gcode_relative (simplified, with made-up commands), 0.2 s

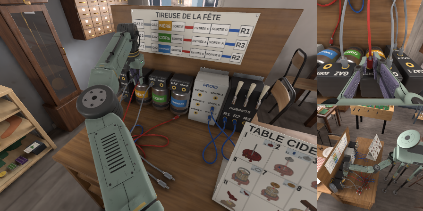R 804 384 206, 18 -1 -98, 0 100 -1, 15. Base. Camera 233 32 564, 72 30 -63, 38 -92 0

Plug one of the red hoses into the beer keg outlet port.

G91 G1 X-5.0 Y0.7 Z-0.7 A0.0 B0.0 C0.0 S0.0
